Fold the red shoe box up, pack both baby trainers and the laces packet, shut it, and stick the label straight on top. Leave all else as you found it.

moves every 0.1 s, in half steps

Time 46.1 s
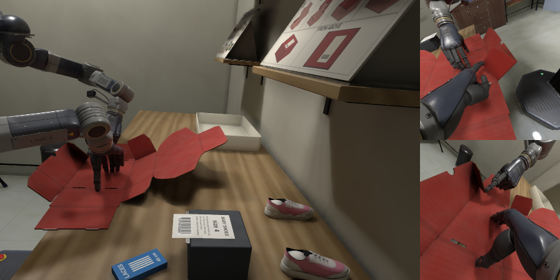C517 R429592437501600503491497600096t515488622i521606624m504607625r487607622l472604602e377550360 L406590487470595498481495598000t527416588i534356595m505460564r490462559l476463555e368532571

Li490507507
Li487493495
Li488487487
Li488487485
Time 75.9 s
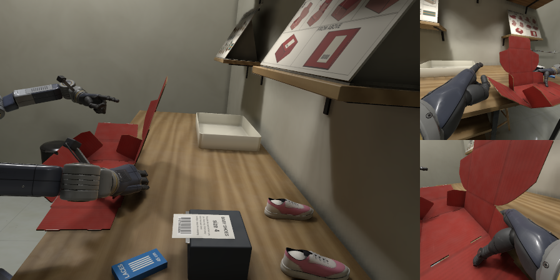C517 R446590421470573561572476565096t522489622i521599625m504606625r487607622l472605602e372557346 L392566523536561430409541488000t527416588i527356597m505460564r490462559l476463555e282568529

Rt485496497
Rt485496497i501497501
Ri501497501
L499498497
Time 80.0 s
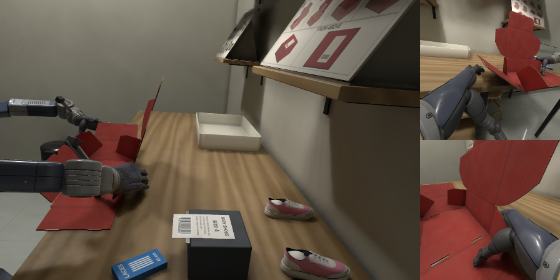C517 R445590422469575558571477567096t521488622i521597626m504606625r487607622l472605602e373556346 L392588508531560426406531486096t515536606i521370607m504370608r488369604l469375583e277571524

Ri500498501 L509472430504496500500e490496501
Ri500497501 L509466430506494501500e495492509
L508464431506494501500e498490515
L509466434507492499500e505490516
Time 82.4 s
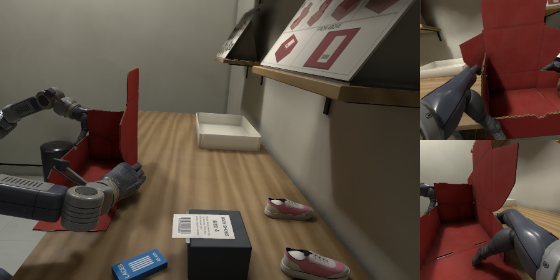C517 R443586420468560574558450565096t524488622i520603625m504606625r487607622l472605602e373560352 L417573472548576456413537469096t515536606i521370607m504370608r488369604l469375583e303580509

R490514501514496492500
R492516502509498491500i503505498
Ri504505498
hold
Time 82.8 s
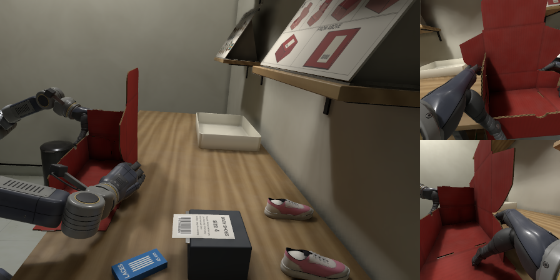C517 R443585420468557576556447564096t524488622i521607624m504606625r487607622l472605602e373560353 L417572471548576456413537469096t515536606i521370607m504370608r488369604l469375583e303580509

Li501501500
Ri504503499
L501498494503504499500t499500500
R491516504504498493500t480496497i503502499 L502498488504508497500
L505498475506516497500
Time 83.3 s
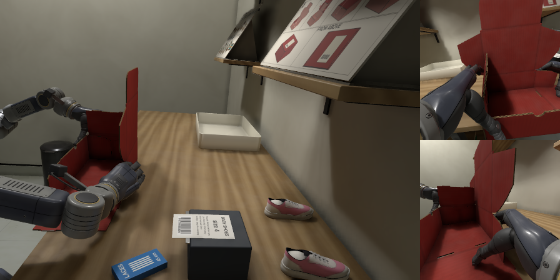C517 R443585420468557576556447564096t524489622i522609623m504606625r487607622l472605602e373560353 L417572470547576455412539473096t514536606i520370606m504370608r488369604l469375583e304580510

Rt480496497i502500500 L507498463511522497500
R493518505t479496497i502499500 L506500455513522501500t501500500
L505508450516518504500
Rt479497497i502499500 L501518453519512511500i504502502e548480517
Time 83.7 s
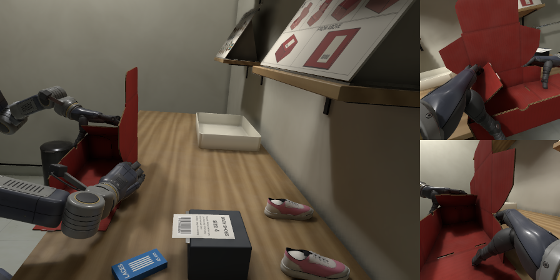C517 R443585420468557576556447564096t524488623i521607624m504606625r487607622l472605602e374560353 L417573461540581457409539489096t515536606i521369606m503368607r488369604l469375583e310576515

Rt479498497 L500524459523506517500i503502502e555478512
Rt480498497 L498524471526502519500m501502501e558476507
Rt478499497 L495522484531500519500i499500500e558472507
Rt479499497i502499501 L494518494532502517500m501503502e554470509
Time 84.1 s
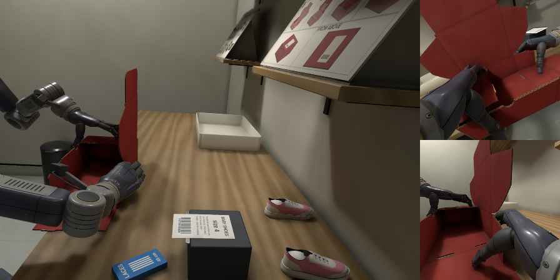C517 R443585420467557575555447564096t523487623i521606624m504606625r487607622l472605602e374559353 L416578457528593475404528496096t515536606i523371607m504368607r488368604l469375583e321571517

Rt477499496 L493514501528506515500i498499500m501503502e545470513
Rt481498497 L490512510523516513500m501503502r500502501
Rt482497497 L489508519516524509500i499500500
Rt484497497 L490506526508530507500
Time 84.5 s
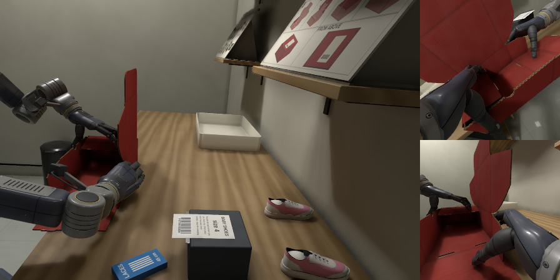C517 R443585420467557575555447564096t524489623i522607624m504606625r487607622l472605602e374559353 L414580460519597486403520514096t515537606i521370607m505369608r488369604l469375583e327566521

Rt485497497i501498501 L489504528506536506500m500503501
Rt486496497 L491500529504536505500
Rt487496497i500497501 L492500527504536505500
Rt487496497 L494502527505536503500m499501501r500501501
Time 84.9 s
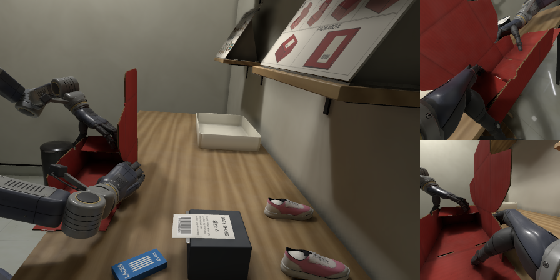C517 R443585420468557575555446564096t525488622i522607624m504606625r487607622l472605602e374559353 L412580466512598486410517541096t516537606i521370607m505370608r488369604l469375583e325561529

L497502526505536503500t499500500
Ri500497501 L499500527507536504500
L497500526507536504500e512468520
Ri499497501 L498502524507536504500r500502501e514470517
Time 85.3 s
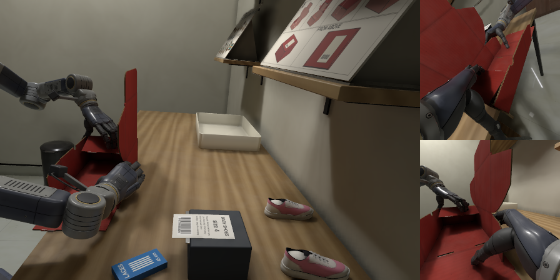C517 R443585420468557575555446564096t526488622i522606624m504606625r487607622l472605602e374559353 L411580471507599488422513561096t515537606i521370607m504369608r488369604l469375583e326555534

Rt486496498 L500504525506536501500
L503504524506538501500
L507506524506538501500
L510506524506536501500r500501501
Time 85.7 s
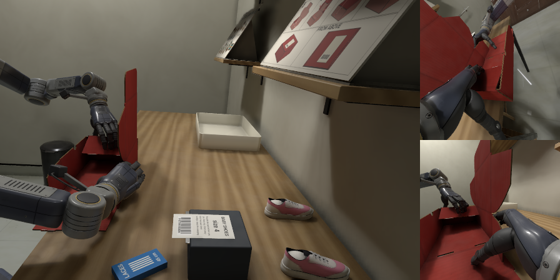C517 R443585420468557575554446564096t526488622i521605624m504606625r487607622l472605602e374559353 L412581476504600491443509581096t515537606i521370607m504369608r487370604l469375583e330550535

Rt486495497 L510506524508536502500
L512508525508536502500
L517508523506536501500m500503502
Ri501498500 L522508521509534500500
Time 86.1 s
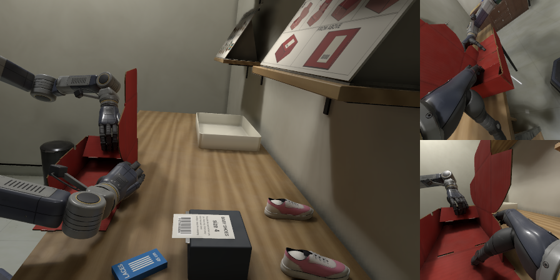C517 R443585420468557575554446564096t526488622i521605624m504606625r487607622l472605602e374559353 L416583482501600496470505595096t515537606i521370607m503368608r487369604l469375583e337545533

L525508521509532500500m501504502
Ri501497500 L521506516506526501500
Ri501496501 L515504510504518502500m500505502
Ri500493502 L508502507502510501500r500500501
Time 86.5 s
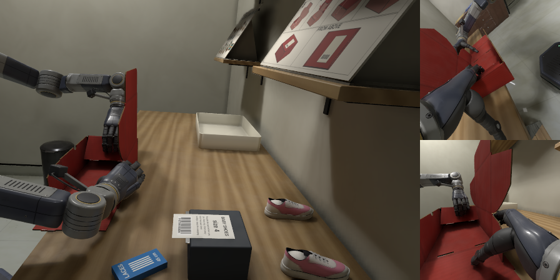C517 R443585420468557575555446564096t526488622i521604624m504606625r487607622l472605602e374559353 L420583485500600499488501599096t515537606i521370607m505369608r488370605l469375583e346540528

Ri500491503 Lr500499500
Ri500490503 Lr500499499
Lm499504502
Ri501490502 Lm499500500
Ri501490502 Lt500499501i500502502
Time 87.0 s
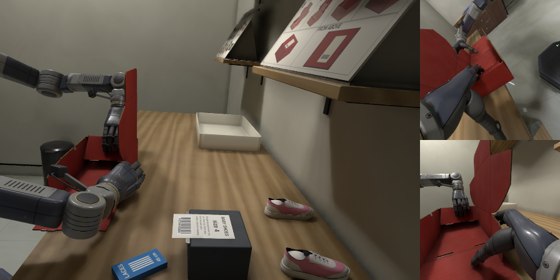C517 R443585420468557576555446564096t526487622i520602625m504606625r487607622l472605602e374560353 L420583485500600499489501599096t515537606i521370607m504369608r487369604l469375583e347540528

Ri501490502 Lt501494507i500503505m500505505r500502502l500501501
L501502503t501486512i500516513m500512510r500509508l501505506
Lt498481513i500525516m500523515r500513511l501511512
Lt502483510i500517511m499518512r500520514l501513513
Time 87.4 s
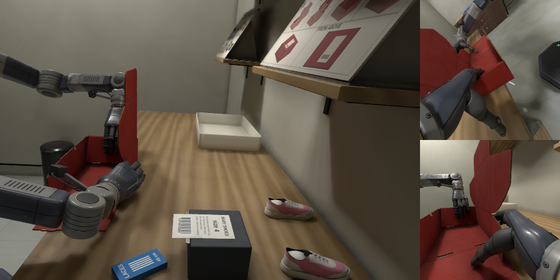C517 R443585420468557576555446564096t526487622i520601625m504606625r487607622l472605602e374560353 L420584485500600499489501599096t515524617i521381617m505379617r487377612l470380589e346540528

Lt503489506m499510507l502515512
L499500502t501494502i500509504m499508504r500510506
Li500511505m500509504r500505502
Ri502490502 Li500511504m500509503r500505502l501503502
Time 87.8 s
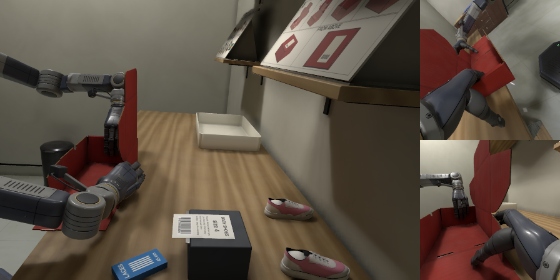C517 R443585420468557576555446564096t526488622i520601625m504606625r487607622l472605602e373560353 L420583484500600499489501599096t516512623i521392623m504392625r488392621l472395601e347539528

Li499509503m500507502r500503501l500503502
Lr500501500l500502501
Lr500499499l500499500
Rt485495497 Lt500496501i500504501m500500499r500500499l500499500
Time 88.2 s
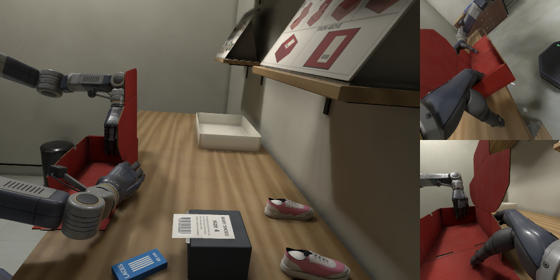C517 R443585420468556576555446563096t527488622i521601625m504606625r487607622l472605602e373560353 L420583484500600499489501599096t516512623i521396625m504397627r488394622l472396602e347539527

Lt499484502i500501501m500498499r500509500l500506503
R494518503500502496500 L499504506502500501500t499482501i501500500m500497499r500513500l500509505
R494518503499504497500 L499506502502504501500t500486501i500499500r500512500l500499499
R495518502496504498500i500491502 L500508500502504501500t500488500i500499500r500498500e506492497
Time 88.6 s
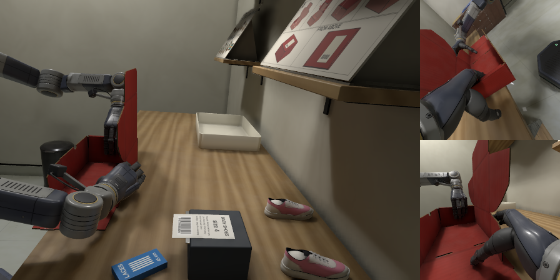C517 R443586420469557576557447563096t527488622i522599626m504606625r487607622l472605602e372561353 L420584484500600500491500600083t515493625i521395625m504394625r487402621l472400604e347539527

R496518503496506500500i500491502 L500506496500506500500t500493500i499509501m500505500r500502501l500499499
R496518503496506500500 L499506490502506501500t501479498i499518503m500510501r500505501l500498499
R496518503496504498500 L501506487502508501500t503465492i499525502m500514500r500506501l500499500
R495518502499504497500i500496501 L501504487503508499500t504461488i500526501m500513500r500506500l500499500
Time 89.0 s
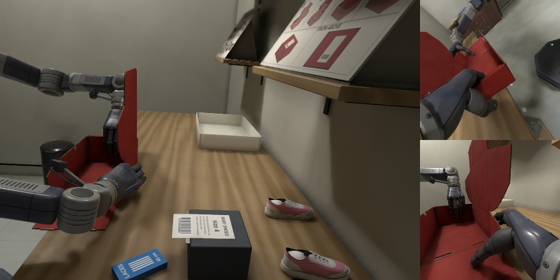C517 R444586420471560575560451563096t527488622i521594627m504606625r487607622l472605602e371561351 L421584481500600501496499600041t517464621i520410627m504406626r487405622l472396603e349538525

Ri500497501 L500504491503508499500t502476491r500505500
Ri499499500 L499506493503508499500t498529506i501507498m500506500l500502501
R495516504500500496500t485494497 L499508493502506501500t497539509i501506498m500509500r500511500l500520506
Ri500500499 L499510493501506503500t497536506i501505497
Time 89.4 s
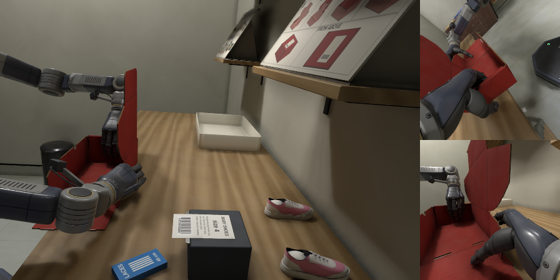C517 R444586420472560575561451563096t527488622i521594627m504606625r487607622l472605602e370562351 L421585479500600502501498600050t516483624i521418625m504417626r487415622l472409608e351537523

Ri500502500 L499508493497506501500t499512501i501505499
R494516503502500496500i500502500 L500508491494504499500t500501500i501504499
Ri500508498 L499508493491502500500t500497500i501503500
Ri500509498 L499508493490500501500
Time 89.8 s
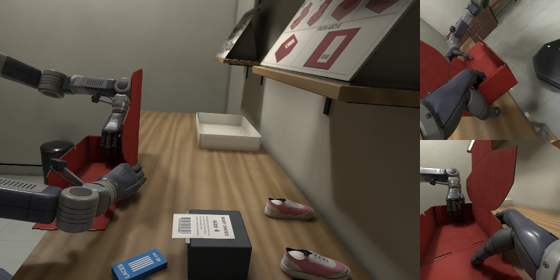C517 R444586420471560574561452563096t527488622i520600626m504606625r487607622l472605602e370561351 L421587477500600497504503600053t515488625i522421624m504420626r487419622l472417609e352539521

Ri501509497 L498506495491500500500t500498500
Rt485494497 L500504496494500499500
Ri500502499 Li499501501
hold
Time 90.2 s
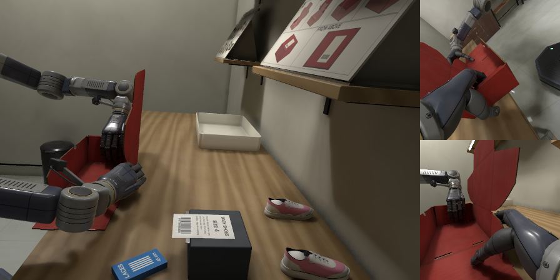C517 R444586420471560574561452563096t526488622i521606623m504606625r487607622l472605602e370561351 L421588476500600493504507600051t515487625i521421625m504420626r487419622l472417609e352540521

Ri500500501 Li499501501
hold
Li500501500
hold
L499500502i500500499
L498502504
hold
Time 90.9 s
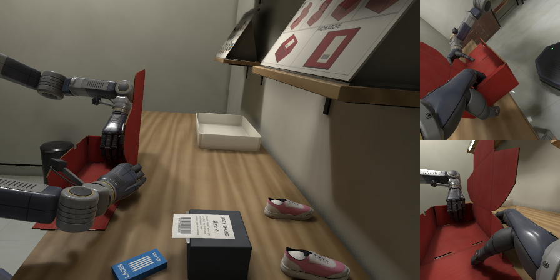C517 R444586420471560574561452563096t527488623i521606624m504606625r487607622l472605602e370561351 L421588476500600493504507600052t515487625i521419625m504420626r487419622l472417609e352540521

hold
Lt501496500i500499501m500502500r500503500l500503500
Lt502489500i500507501m500512501r500513500l500507500
Li501508502m499509503r498510502
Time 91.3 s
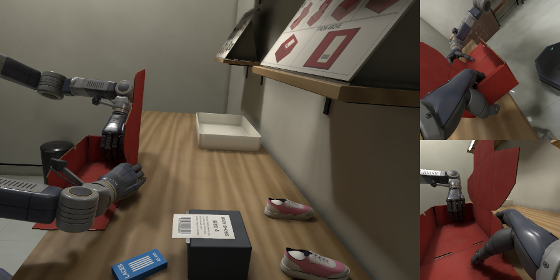C517 R444586420471560574561452563096t527488623i521606624m504606625r487607622l472605602e370561351 L421588476500600493504507600042t516480625i521422626m504425627r487427622l472422609e351540521

Lt501493500i502509502m498509502r499510502
Li501510501m498509502r500511500
Li500513499m499510501r501513498
Rt485493497 Li499514498m500511499r501514497
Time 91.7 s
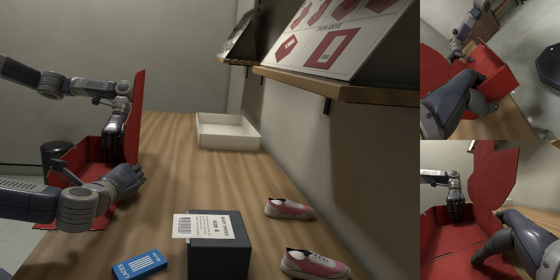C517 R444586420471560574561452563096t527489623i521606624m504606625r487607622l472605602e370561351 L421588475500600492504508600030t517476625i522430628m502431630r486435624l472424609e352540521

Lr501515496
Rt485491496 Lr502515495
Lt500498500r503516493
Lt500497499i500505499
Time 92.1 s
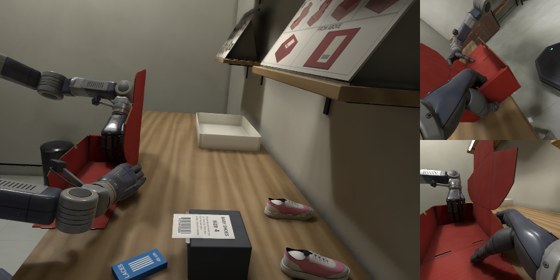C517 R444587420471560575561451562096t528491624i521606624m504606625r487607622l472605602e370562351 L421588475500600492505508600025t517477625i522436627m502438629r487442623l472424609e352540521

Lt499495499m500504500
Lt499493498m500505499
Lt499491498m501506499
L498502512t499490498i499503499r502514493
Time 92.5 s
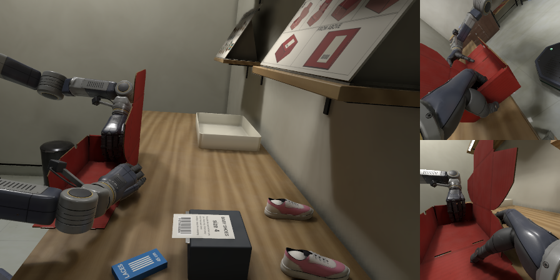C517 R444587420472560575561451562096t529491624i521606624m504606625r487607622l472605602e370562351 L421588475500600492505508600024t517476624i522437627m502439630r487443622l472424609e352540521

R496514498 L498500515
R498512495t483490495 L498500517502498501500
R498512492t484489495 L499500518504498500500
R499512490t484489495 L498500520
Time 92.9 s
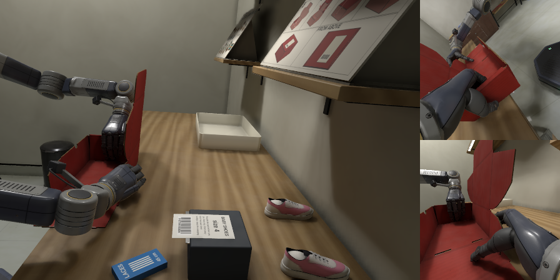C517 R444587420472560575561451562096t529493624i521606624m504606625r487607622l472605602e370562351 L421588477500600493505507600021t517474624i521437627m502439630r488443622l472424609e352540521

R497512489 L497500521504498500500
R498510492t484489495 L499500522t497501500i500504499
R498510495t483490495 L498500520t497502501i500506499
Rt482491496 L498500517503496499500t496503501i499508498
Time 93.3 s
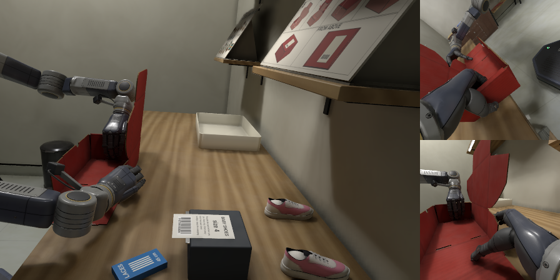C517 R444587419472560575561451562096t529494624i521606624m504606625r487607622l472605602e369562350 L421588479500600495505505600022t515477625i522439626m502441629r488445621l472424609e351539522

R497510496t482491496 L498500515t497501500i499508498
Rt481491496 L499500513503498499500t498498499r501510495
Rt480490495 L500500509t499494498i500505499m500504499
Rt483489495
Rt482489495
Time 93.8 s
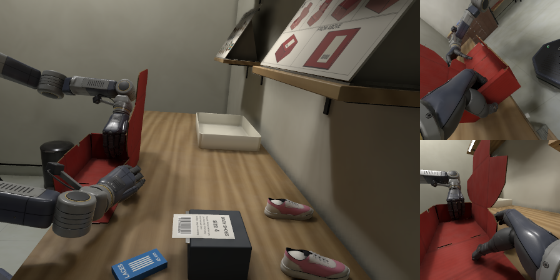C517 R444587419472560575561451562095t527496624i521606624m504606625r487607622l472605602e369562350 L421588480500600496504504600021t514478624i521441626m502443629r489447620l472424609e351539522

Rt482489496 Lt500495500
Rt481489496 Lt501492500
Lt501489499
Rt480489495 Lt502487498
Rt479489495 Lt501492499m502509496r499498501l500508500
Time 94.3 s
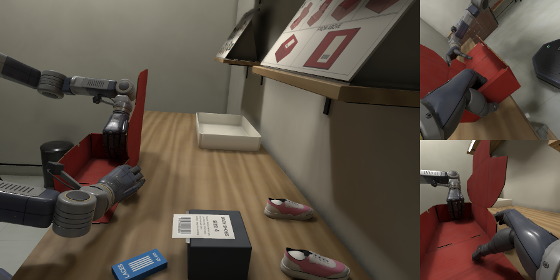C517 R444587419472560575561451562095t527496625i521606624m504606625r487607622l472605602e370562350 L421588480500600496504504600019t514477625i521441626m502443629r489447620l472424609e351539522

R499512502 L498502504499498502500t501488498i499507498m502511495l500517500
R498512504t479490495 L500506500497498501500t501487497i499508497r499500500l500523500
R498514508t478491495 L500510496496500500500r500502499l501519500
R497514510 L499512493494500499500t501486497r500501500
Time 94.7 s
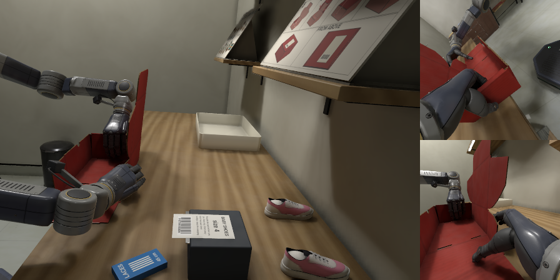C517 R444586419472560575561451562096t525493624i521606624m504606625r487607622l472605602e370562351 L421588480500600494504506600018t514477625i521443626m503445628r488446621l471447610e351540522

R498516508 L500516491495500502500i500505498m501508496
R499518506t480494496 L501522489496500503500
Rt480495496 L500524491i500503499m501506498
L499526490
